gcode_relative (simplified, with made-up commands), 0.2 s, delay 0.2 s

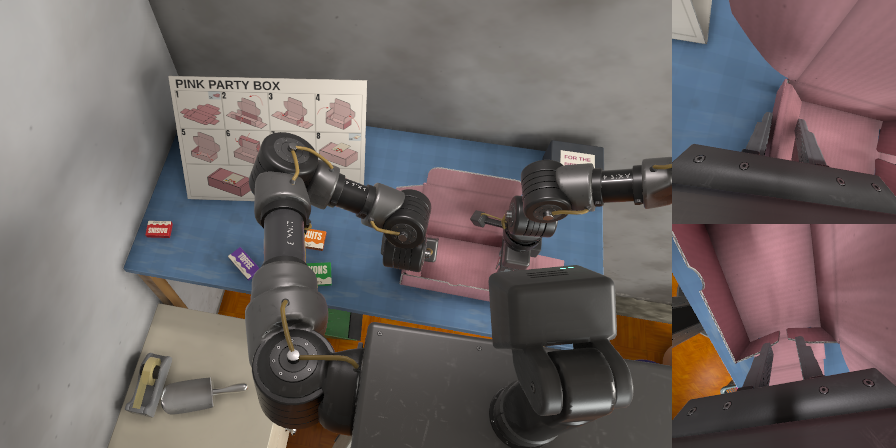R 450 -76 67, 0 1 -100, 100 -5 0, 33. L 477 116 41, 50 -10 -86, -5 -99 9, 33. Base. Camera -80 164 1194, 45 10 -89, 16 -99 -3

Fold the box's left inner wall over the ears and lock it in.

T1 G91 G1 X0.0 Y0.0 Z0.0 A0.0 B0.0 C0.0 S36.1
T2 G91 G1 X1.0 Y2.5 Z-1.3 A0.6 B0.0 C0.1 S6.8
